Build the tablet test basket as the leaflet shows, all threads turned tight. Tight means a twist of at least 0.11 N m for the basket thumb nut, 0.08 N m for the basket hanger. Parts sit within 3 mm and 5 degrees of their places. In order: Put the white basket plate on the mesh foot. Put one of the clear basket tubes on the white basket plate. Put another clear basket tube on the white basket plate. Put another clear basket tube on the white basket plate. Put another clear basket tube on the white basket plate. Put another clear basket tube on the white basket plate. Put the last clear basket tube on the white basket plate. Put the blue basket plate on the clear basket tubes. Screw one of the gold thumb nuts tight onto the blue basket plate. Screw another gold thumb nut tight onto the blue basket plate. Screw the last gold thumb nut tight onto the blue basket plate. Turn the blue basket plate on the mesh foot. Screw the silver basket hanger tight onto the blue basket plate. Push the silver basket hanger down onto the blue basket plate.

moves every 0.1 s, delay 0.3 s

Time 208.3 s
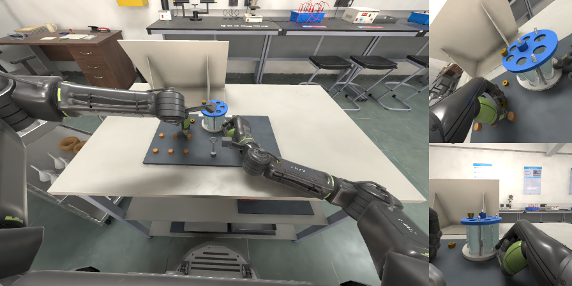C548 R511599365450558564534445576000t521544581i517550625m506543574r490541566l478539560e598595286 L473597358498600509516509402009t515465624i524441625m506439625r490459564l479461557e407534307 E502548

Ll500500498
L502497503
L502479503r500499497l500499498
L501460503e498478492
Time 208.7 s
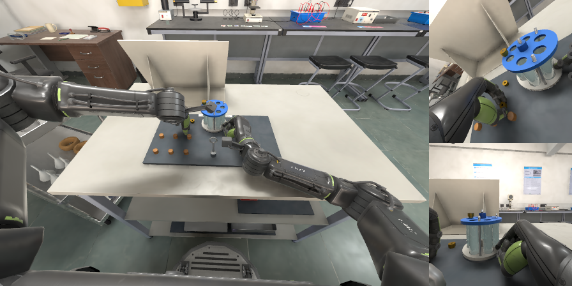C548 R511599365450558564534445576000t521544581i517550625m506543574r490541566l478539560e598595286 L473596358498600509516509402009t515465624i524442625m506440625r490459561l479460554e407534307 E502548

Ri499504500 L501451503e498474490
L503451503500499500500e500476491
L506457503500495500500r500499499l500499499e508478496
L512465503499490500500
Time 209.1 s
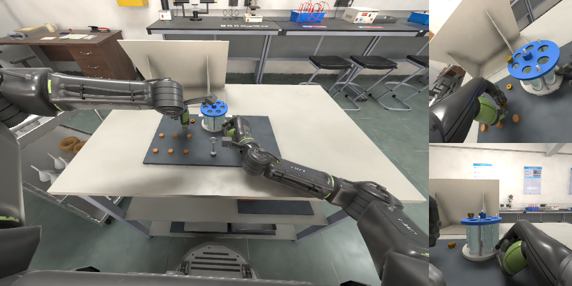C548 R511599365450558564534445576000t521544581i517550625m506543574r490541566l478539560e598595286 L473588359498600509516509402009t515465624i524442625m506440625r490459557l478459552e407529305 E502548

Ri499503500 L524480504499480500500
L534494505500470501500
L539501505500465501500e571491519
L539502505500464500500
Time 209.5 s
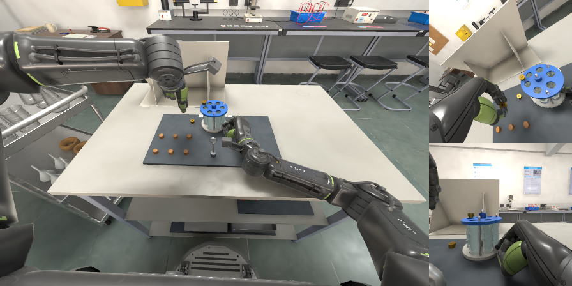C548 R511599364449558564534445576000t521544581i517551625m506543574r490541566l478539560e598595286 L475569358498600509524509403009t515465624i524442625m506440625r490458556l478458551e410520303 E502548

L539501505500465500500e573501507
L537503505500467501500e570510504
L527508504500477501500e548519505
L516513503500487500500e524522506
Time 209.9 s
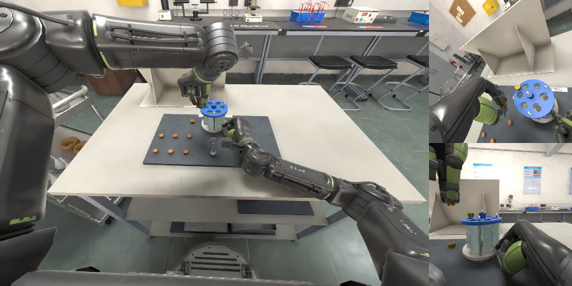C548 R511599364450558564534445576000t521544581i517551625m506543574r490541566l478539560e598595286 L489567359495600507566509425009t515465624i524442625m506440625r490458556l478458551e438517311 E502548

L506510504500495500500
hold
hold
L501501503
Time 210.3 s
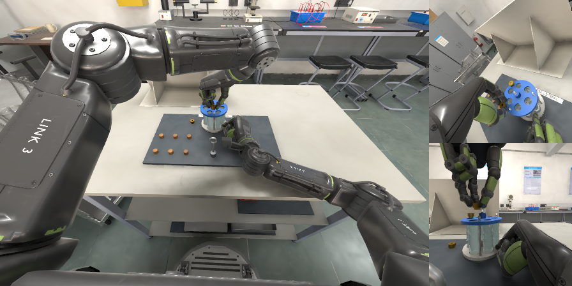C548 R511599365450558564534445576000t521544581i517551625m506543574r490541566l478539560e598595286 L500570360492600505588509453009t515465624i524442625m506440625r490458556l478458551e459523313 E502548

hold
L500504503
L499506503
L500506504
hold
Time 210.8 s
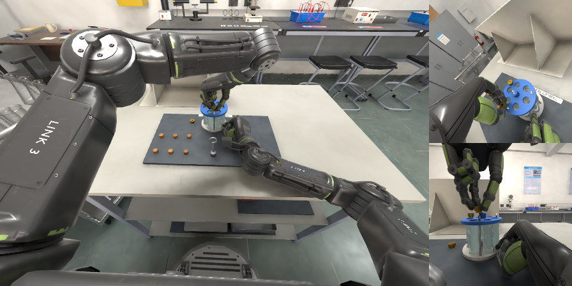C548 R511599365450558564534445576000t521544581i517551625m506543574r490541566l478539560e598595286 L501570360492600505588509454009t515465624i524442625m506440625r490458556l478458551e460524313 E502548

L502502503
L501502502
hold
L502503502
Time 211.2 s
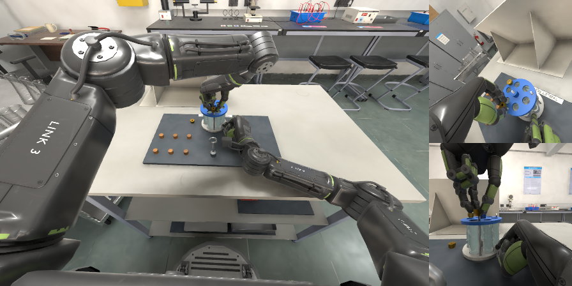C548 R511599365450558564534445576000t521544581i517551625m506543574r490541566l478539560e598595286 L500572360492600505588509454009t515465624i524442625m506440625r490458556l478458551e459525314 E502548

hold
L502503503t503488496r500499499
L502504503
hold
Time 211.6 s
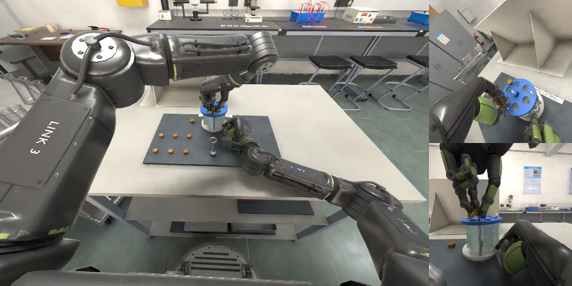C548 R511599365450558564534445576000t521544581i517551625m506543574r490541566l478539560e598595286 L500572360492600505588509454009t515465624i524442625m506440625r490458556l478458551e459525314 E502548

L502504503
L502504503499500500500
Ri500502500
hold
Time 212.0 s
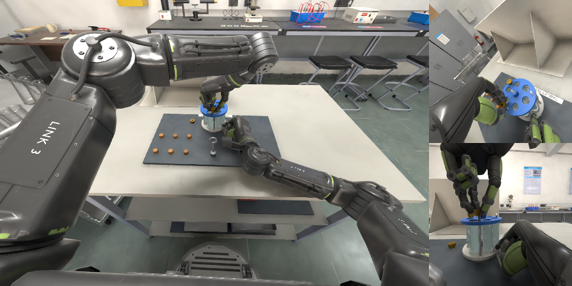C548 R511599365450558564534445576000t521544581i517551625m506543574r490541566l478539560e598595287 L500572360492600505588509454008t515465624i524442625m506440625r490457556l478458551e459525314 E502548

hold
Ri499502500 L501499502
L501494502
hold
L502500503
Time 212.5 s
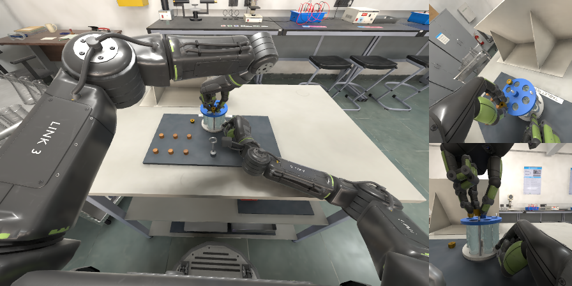C548 R511599365450558564534445576000t521544581i517551625m506543574r490541566l478539560e598595287 L500572360492600505588509454008t515465624i524442625m506440625r490457556l478458551e459525314 E502548

hold
hold
Lt501488496i498507497
hold
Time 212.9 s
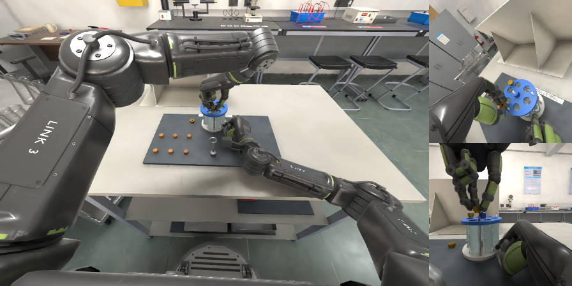C548 R511599365450558564534445576000t521544581i517551625m506543574r490541566l478539560e598595286 L500571360492600504588509454009t516465624i524442625m506440625r490457556l478458551e459524314 E502548

hold
L502503503
L502504503
L502504503
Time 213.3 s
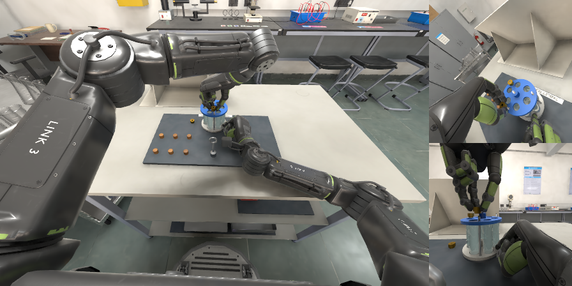C548 R511599365450558564534445576000t521544581i517551625m506543574r490541566l478539560e598595286 L500571360492600504588509454009t516465624i524442625m506440625r490457556l478458551e459524314 E502548

L501503503
hold
L501502503
L502502502
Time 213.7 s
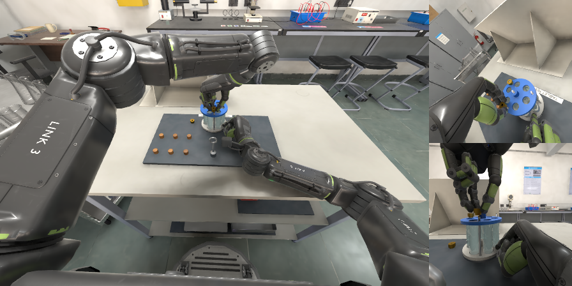C548 R511599365450558564534445576000t521544581i517551625m506543574r490541566l478539560e598595286 L500572360492600504588509454009t515465624i524442625m506440625r490457556l478458551e459525314 E502548

hold
L502502503
L502502504
L501502504
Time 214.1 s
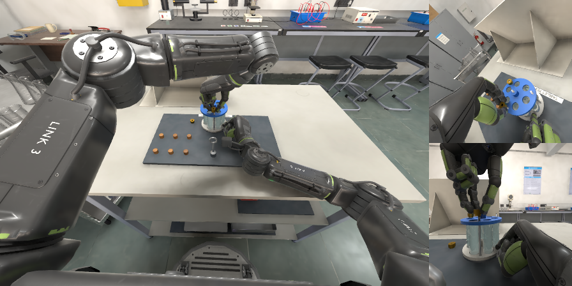C548 R511599365450558564534445576000t521544581i517551625m506543574r490541566l478539560e598595286 L500572360492600504588509454009t515465624i524442625m506440625r490457556l478458551e459525314 E502548

hold
L501502502t500488496m500506498
L501503502
hold
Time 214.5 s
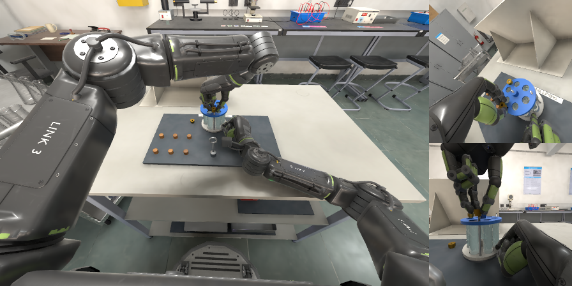C548 R511599365450558564534445576000t521544581i517551625m506543574r490541566l478539560e598595287 L500572360492600504588509454009t515465624i524442625m506440625r490457556l478458551e459525314 E502548

L502504503
hold
hold
L502498503
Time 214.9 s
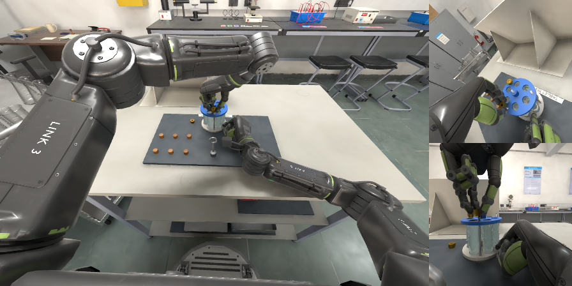C548 R511599365450558564534445576000t521544581i517551625m506543574r490541566l478539560e598595287 L500572360492600504588509454009t514465624i524442625m506439625r490457556l478458551e459525314 E502548

L502494503
Lt503488496i499506498m499507497
L501500503t503493498i499504499m499506498
hold
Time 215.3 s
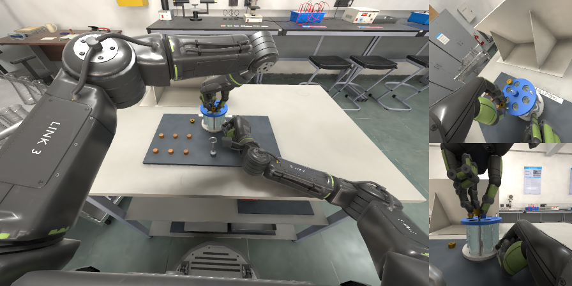C548 R511599365450558564534445576000t521544581i517551625m506543574r490541566l478539560e598595287 L500572360492600504588509454009t514465624i524443625m506439625r490457556l478458551e459525314 E502548

Lm500505498
Lt501492498
hold
hold
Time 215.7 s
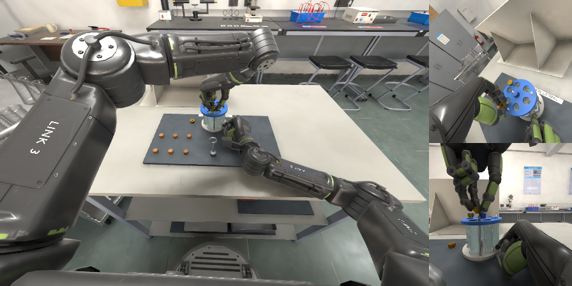C548 R511599365450558564534445576000t521544581i517551625m506543574r490541566l478539560e598595286 L500571360492600504588509454009t515466624i524442625m505440625r490457556l478458551e459525314 E502548

L502503503
L502505503
hold
L501503503
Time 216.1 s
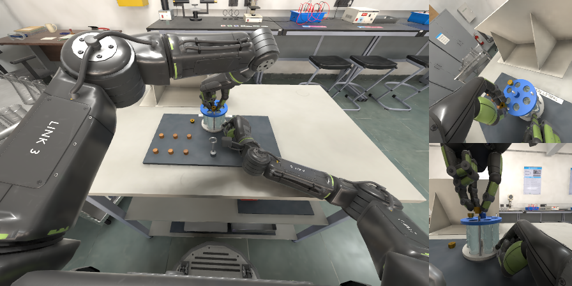C548 R511599365450558564534445576000t521544581i517551625m506543574r490541566l478539560e598595286 L500571360492600504588509454009t515466624i524442625m506440625r490457556l478458551e459525314 E502548

L500502502
Lt500491498m500503499
L502501502
L503502502
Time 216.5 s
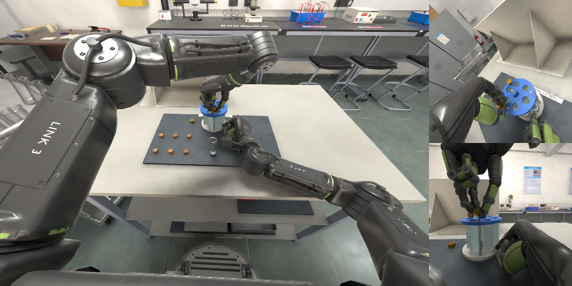C548 R511599365450558564534445576000t521544581i517551625m506543574r490541566l478539560e598595286 L500572360492600504588509454009t515466624i524442625m506440625r490457556l478458551e459525314 E502548

L503502503
L502502505
L501502505m500505498
L499502503
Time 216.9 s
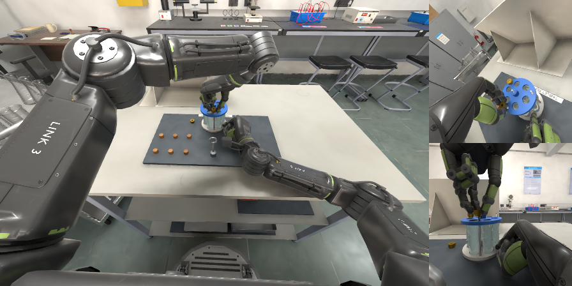C548 R511599365450558564534445576000t521544581i517551625m506543574r490541566l478539560e598595287 L500572360492600504588509454009t515466624i524442625m506440625r490457556l478458551e459525314 E502548

L500502502
L501502501
L502502502t501489496
L503502503i499505498m500506497
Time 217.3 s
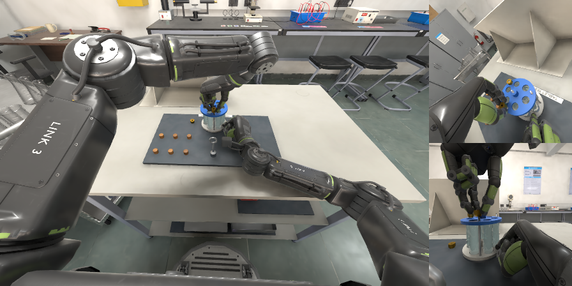C548 R511599365450558564534445576000t521544581i517551625m506543574r490541566l478539560e598595287 L500572360492600504588509454009t514466624i524443625m506440625r490457556l478458551e459526314 E502548

L502502504t502488496i499506498
L501502505t502493498m500505498
L501502504
L501502503
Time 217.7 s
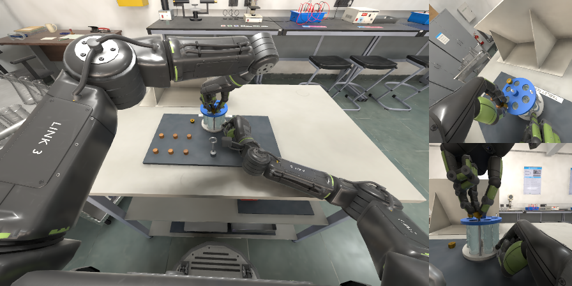C548 R511599365450558564534445576000t521544581i517551625m506543574r490541566l478539560e598595287 L500573360492600504588509454007t513463623i524442625m506441625r490457556l478458551e459526314 E502548

Lt503491498m500505498
L502502503t503493498
hold
Lt503490497
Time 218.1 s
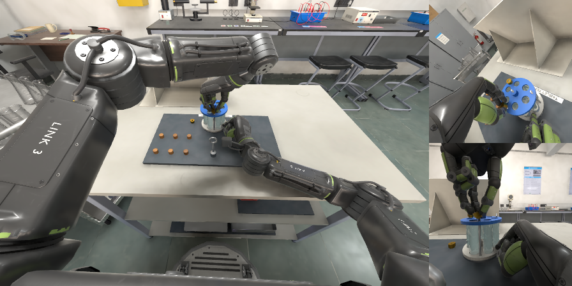C548 R511599365450558564534445576000t521544581i517551625m506543574r490541566l478539560e598595287 L500573360492600504588509454007t513464624i524443625m506441625r490457556l478458551e459526314 E502548

Lt504486496i499507498m500507498
L502505503t504485495i498508497m500507497
L501507503500504500500m500508496
L502507503500523500500i498509497e478486498
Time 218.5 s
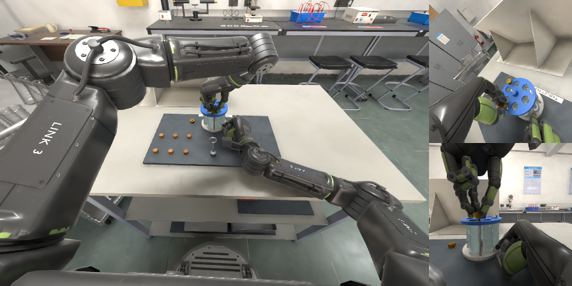C548 R511599365450558564534445576000t521544581i517551625m506543574r490541566l478539560e598595287 L500573360492600504588509454007t514464624i524443625m506441625r490457556l478458551e459526314 E502548

L501506502499544500500e457478496
L500507501499555499500e442488497
L500506501499557499500e437502497
L500505500499557500500e437510495
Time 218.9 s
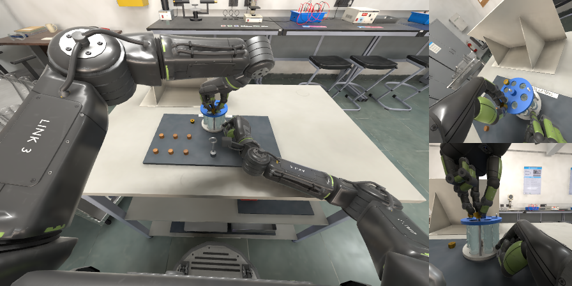C548 R511599365450558564534445576000t521544581i517551625m506543574r490541566l478539560e598595286 L500573360493600507576510436006t514464624i524443625m505441624r490457556l478458551e455524314 E502548

L500505500499557500500e440515492
L499505501499554499500e447520491
L499505501500550499500e457521491
L499504502500547500500m500507498
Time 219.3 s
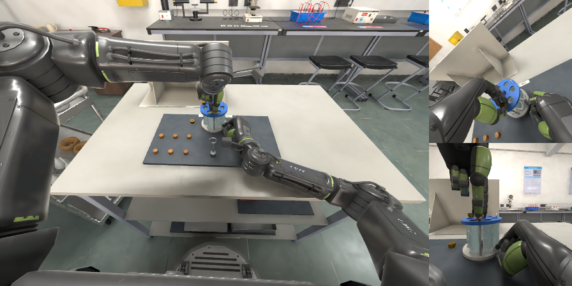C548 R511599364449558564534445576000t521544581i517551625m506543574r490541566l478539560e598595286 L500574360499600509504509400006t515464624i524443625m505441624r490457556l478458551e431522312 E502548

L500504502499543500500
L500504502499540499500
Ri500501500 L499504503499539499500
L500504503499540500500e507539510
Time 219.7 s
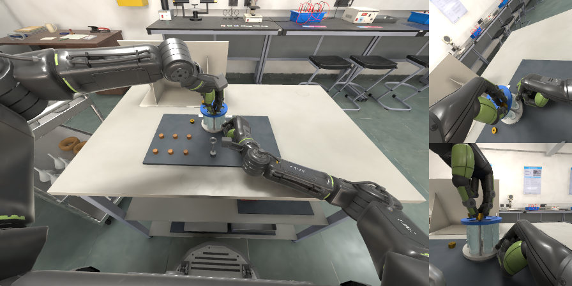C548 R511599364450558564534445576000t521544581i517551625m506543574r490541566l478539560e598595286 L500574360505600507438509422006t516464624i524443625m505442624r490457556l478458551e413529309 E502548

L500504503499542500500t501488496i498507497m500505498e519545514
Re499501500 L499505503499547500500t500495499i499503499m500502499e535540517
L500505503499551500500t500501500i500499500m500499500
L500505502499536500500t500503500i500497500m500497500
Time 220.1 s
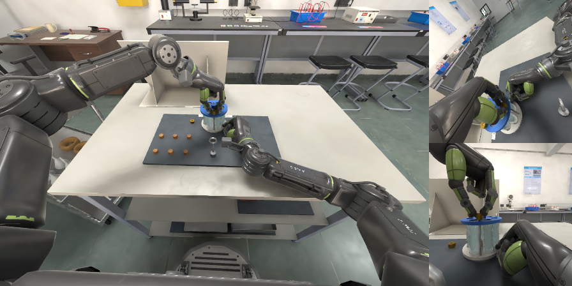C548 R511599364450558564534445576000t521544581i517551625m506543574r490541566l478539560e598595286 L500574360508600503405509469006t516464624i524443625m505442625r490457556l478458551e412542311 E502548

Ri499501500 L501504501499515500500t500505500i500495500m500495501
L501504502m500495501
Lt500502500m500497500
Lt500501500i500497500m500499500r500501501l500501501
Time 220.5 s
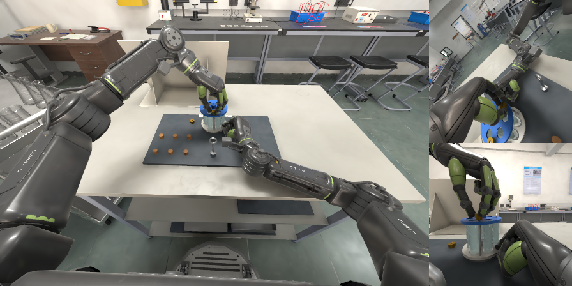C548 R511599364450558564534445576000t521544581i517551625m506543574r490541566l478539560e598595286 L499574360509600498404509525011t515467624i524441625m505440624r490457556l478458551e427551317 E502548

Li500498500m501500500r500501502
L501501503500498500500t500501500r500502506l501502505
L500501503500480501500m501500500r500501504l501501504
L500501502500459501500l501501506e458497487
L501501501500452500500t500501500i499500500r500502503
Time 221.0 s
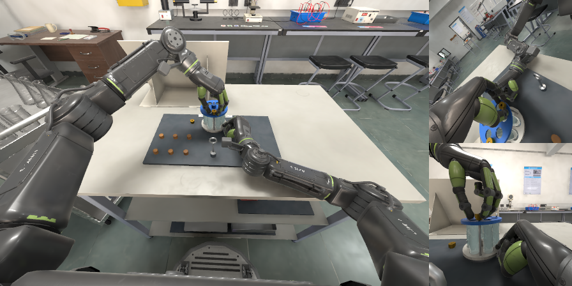C548 R511599364450558564534445576000t521544581i517551625m506543574r490541566l478539560e598595286 L499575360509600498404509526019t515470624i524436625m505436625r490458557l478459551e428552317 E502548

L502500501500454499500r500502503l500501503e470482487
L503500502500457499500r500501503
L503499502499458500500l500500501
L503498502499457500500r500499501e502474498
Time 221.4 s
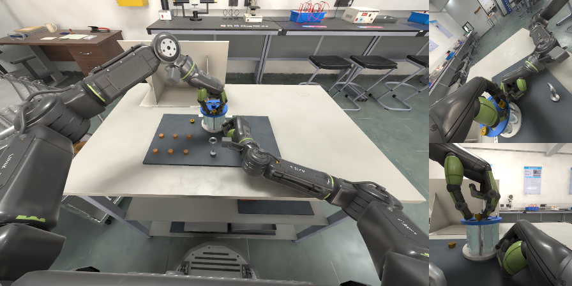C548 R511599364450558564534445576000t521544581i517551625m506543574r490541566l478539560e598595286 L499575360508600502403508479019t515470624i524436625m506436625r490459561l479460558e415550313 E502548

L503498503500455500500r500499501
L503499503500452500500r500499502
L503500502499450500500e536480510
L503500503499446500500
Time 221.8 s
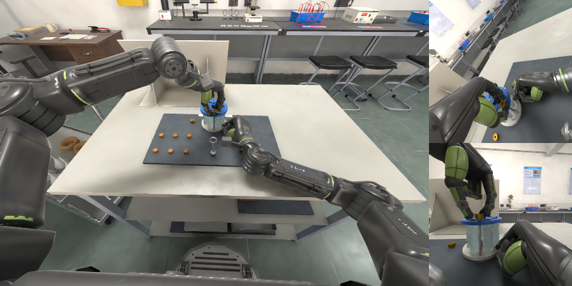C548 R511599365450558564534445576000t521544581i517551625m506543574r490541566l478539560e598595286 L499574360505600507434508425020t515471624i523435625m506436625r490460564l478461559e412540311 E502548

L502501504500443501500
L502502503499442501500e561489508
L502503502499442501500e565477499
L502503503499442501500e565479494
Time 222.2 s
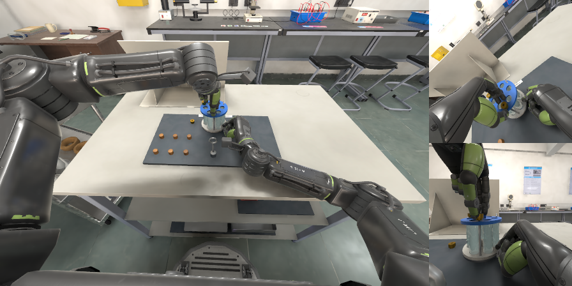C548 R511599364450558564534445576000t521544581i517551625m506543574r490541566l478539560e598595286 L500574360500600509501509400020t515471624i523435625m506436625r491459566l479461559e425532314 E502548

L502503504500444501500t500496500i500505500m500504500e561496494
L502504503499453501500e552503493
L501504502499462501500t500498500i500505500m500504500e545497488
L500501503499466501500t500501500i500505500m500504500e545493483
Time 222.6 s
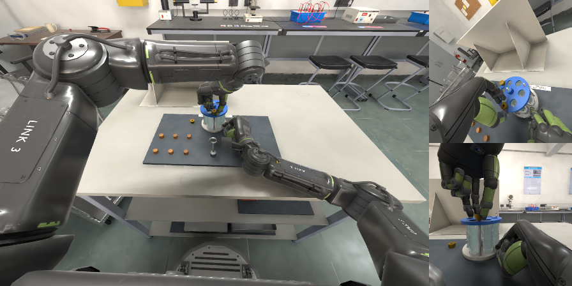C548 R511599364450558564534445576000t521544581i517551625m506543574r490541566l478539560e598595286 L499575360494600506576509436020t515471624i523435625m506436625r491459566l479461559e451525315 E502548

L501500504500476500500i500505500m500504500e534497487
Li500506500m500505500e515500494
L501501503500498500500i500501499m500505500
Lt500497500i500503499m500500499
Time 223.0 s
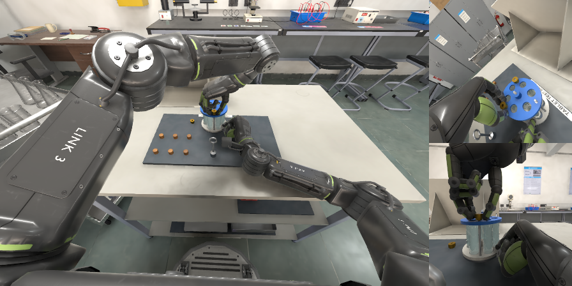C548 R511599365450558564534445576000t521544581i517551625m506543574r490541566l478539560e598595286 L499575360491600500599509492014t515470625i523441626m506441625r491459566l479461559e473524310 E502548

Lt501489498i499505498m500501499r500500498l500500499
L502502503499511500500t501485496i498508497m499504497r500500497l501500497e487493503
L502502502499527500500t501487496e468486507
L501501502499538500500t501487496i498509497m499507497r499500497l501499497e454490511
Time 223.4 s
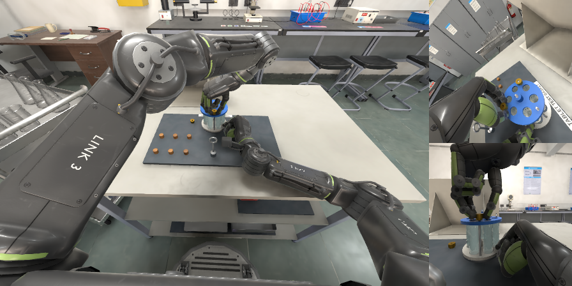C548 R511599365450558564534445576000t521544581i517551625m506543574r490541566l478539560e598595287 L500575360491600500600509501012t515471625i524443626m507444625r491459566l479461559e477525308 E502548

L501500502500547500500m500506498r499500497e445496512
L502500502500553499500t500486496i498511497l500500498
L502500501500556499500t500484495m500506497r500500497l500500498
L501500500500558499500t500483494i498511496m500507496l500500498
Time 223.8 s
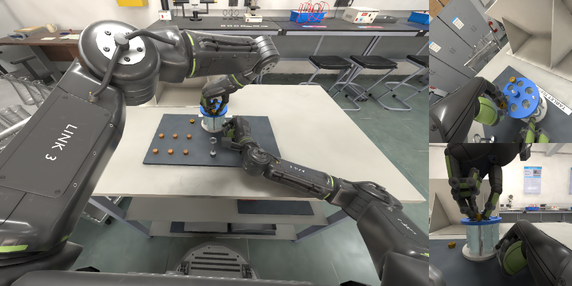C548 R511599364449558564534445576000t521544581i517551625m506543574r490541566l478539560e598595286 L500575360491600502594509468008t516468624i524444626m506445624r490460563l479460556e465522311 E502548

L500500501500558500500r500499497l500499498
L500500501499557500500l500499498
L500500501499554500500
L500500501500551500500t500484495r500499498l500499498
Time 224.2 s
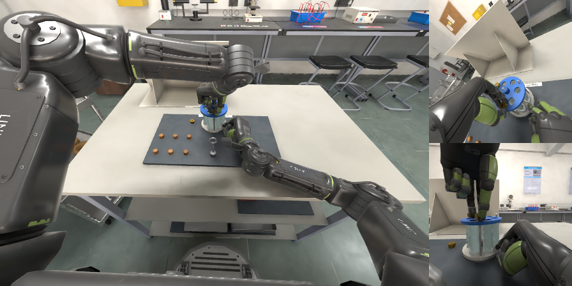C548 R511599364450558564534445576000t521544581i517551625m506543574r490541566l478539560e598595286 L500575360497600508541509409007t516467624i525445626m506445625r490460559l479460554e440519312 E502548

L500500502500546499500
L500501502499542499500
L500501503499540500500
L500500503499539500500
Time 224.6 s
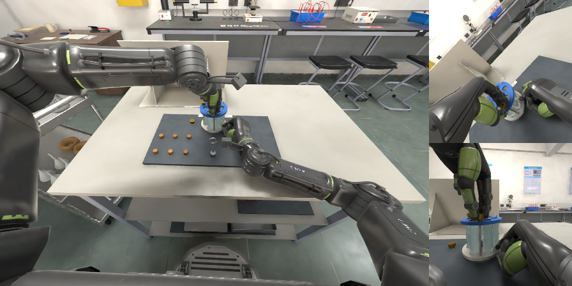C548 R511599364449558564534445576000t521544581i517550625m506543574r490541566l478539560e598595286 L500575360502600509463509407007t515467624i525445626m506444625r490459557l478459552e417527309 E502548

L501500503498539500500e504533508
Ri499502500 L501500503498539500500e515543513
L501501504498543500500t500492498i498506498m500504498r500499500e529545516
Ri499503500 L500501504499549500500t500499500i500499500m500500501r500500499e543529517
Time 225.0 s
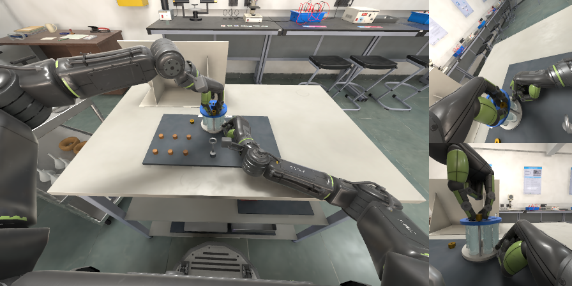C548 R511599364449558564534445576000t521544581i517550625m506543574r490541566l478539560e598595286 L500575360507600506417509445007t515466624i526445626m506444625r490458556l478458551e410536309 E502548

Ri499503500 L500501502499544499500t500502500i500498500m500498500r500501500e542508514
L501501502499524499500t500504500i500497500m500496500r500501500
L501501502500498500500t500507500i500490500m500493499r500501502l500501501
Ri499503500 L501502502500471501500t500504500i499492499m500493499r500501504l500501503
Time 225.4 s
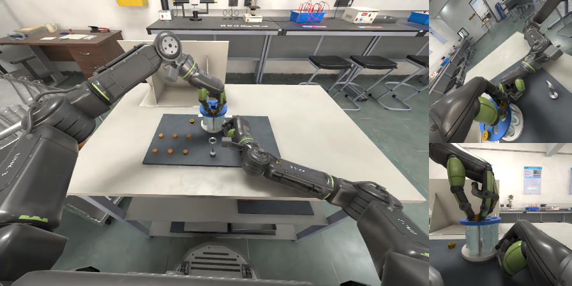C548 R511599364449558564534445576000t521544581i517550625m506543574r490541566l478539560e598595286 L499575360508600500400508505009t515467624i526443626m507443626r490458556l478458550e422552316 E502548

Ri499503500 L502502502500455501500t500501500i498495499r500501507l501502506
Ri499503500 L502501502500452500500t500498500i498500499m500499500l500501504
Ri499504500 L503500501500454500500
L503499501499456499500r500500502l500500502e485479492
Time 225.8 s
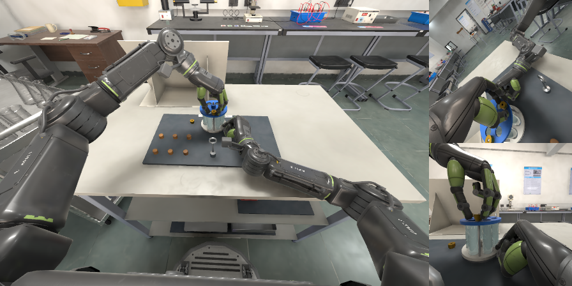C548 R511599364450558564534445576000t521544581i517550625m506543574r490541566l478539560e598595286 L499575360509600500401509508022t515473624i526435626m506436625r490459558l478459552e422552316 E502548

L503498502499457499500r500500502
L502498503499456500500r500500502e507476501
L504499503499453500500r500500502l501500502
L503500503500449500500
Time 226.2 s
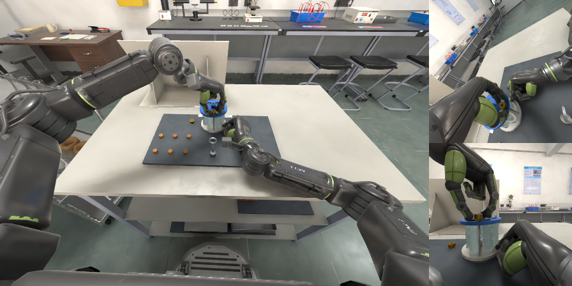C548 R511599365450558564534445576000t521544581i517550625m506543574r490541566l478539560e598595287 L500575360507600506418509443021t515471624i524435625m506435625r490460563l478460556e412547311 E502548

L502501503500446500500e544481512
L503500503499444501500l500501501
L503501503499442501500e559481508
L503503503499442501500e564470500
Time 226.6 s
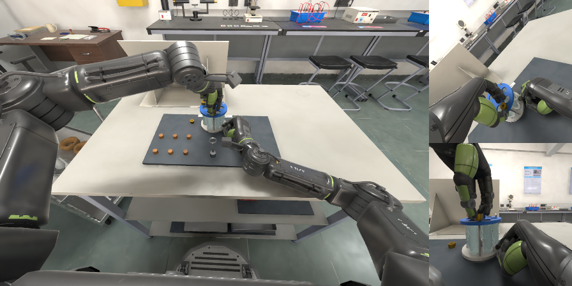C548 R511599364449558564534445576000t521544581i517551625m506543574r490541566l478539560e598595286 L500574360503600509473509404021t515471624i524435625m506435625r490460566l479460559e418538313 E502548

L502503503499442501500e567465492
L501503504500442501500t500498500i500502500m500502500
L501503503500449501500t500495500i500504500m500504500e555503495
Ri499503500 L501505502498460501500i500504500m500504500e546498490
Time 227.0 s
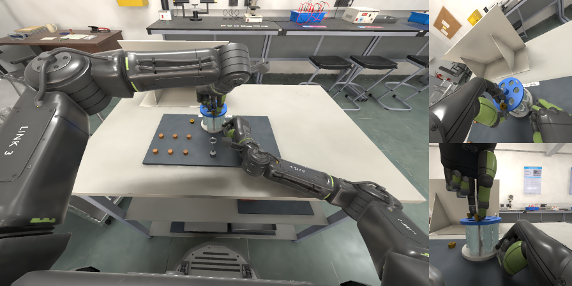C548 R511599364449558564534445576000t521544581i517551625m506543574r490541566l478539560e598595286 L500575360496600508554509416021t515471624i524435625m506435625r490460566l479461560e442529316 E502548

L501502503499466501500t500495500i500505500m500504500e544493485
L501500504500471501500t500501500i500505500m500504500e542498485
L501500504500483500500i500505500m500504500e524501491
Li500499500m500505501e507499497
